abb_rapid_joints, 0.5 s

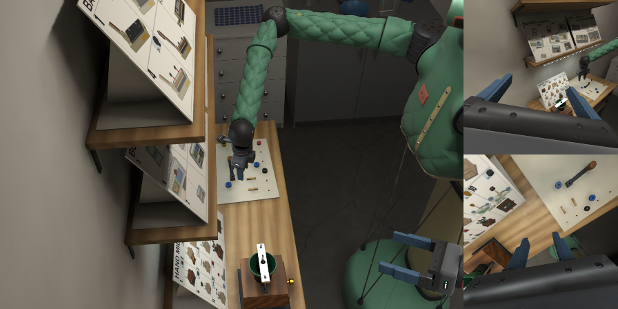R joints 93 28 -107 99 89 -78 -85, 769 -32 263, 0 -7 -100, -41 -91 7, 47. L joints 1 53 55 122 104 -75 144, 528 610 685, 82 -55 -16, -57 -74 -35, 110. Torso joints 902. Base. Camera 863 1073 1495, -4 -70 -72, -99 10 -5
T_ROB_R: MoveAbsJ [93.3,27.8,-106.7,99.0,88.9,-78.1,-84.7], vmax, fine, tool0;
T_ROB_R: g_MoveTo 46.6;
T_ROB_L: MoveAbsJ [0.8,53.0,54.5,122.5,104.3,-74.7,143.5], vmax, fine, tool0;
T_ROB_L: g_MoveTo 110.0;
Set_torso [901.8];
Set_base [0.0,0.0,0.0];

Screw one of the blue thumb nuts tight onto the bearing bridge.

T_ROB_R: MoveAbsJ [91.5,34.5,-109.9,97.7,87.0,-72.8,-113.1], vmax, fine, tool0;
T_ROB_L: MoveAbsJ [1.4,54.2,54.4,122.0,104.7,-74.7,144.2], vmax, fine, tool0;
Set_torso [888.7];
Set_base [-0.1,0.2,0.0];
